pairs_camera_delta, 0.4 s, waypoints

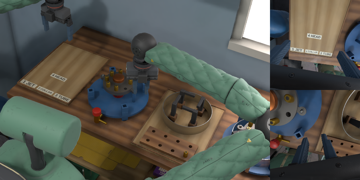R 21 1 1512, -4 72 69, 100 1 5, 30. L -309 -231 1634, -4 73 69, 85 38 -36, 110. Camera 1188, 4 -73 -69

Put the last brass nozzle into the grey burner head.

R: position x=+95 y=+99 z=-67 rotation rx=-0.4 ry=+0.1 rz=-0.1 | L: position x=+0 y=+0 z=+0
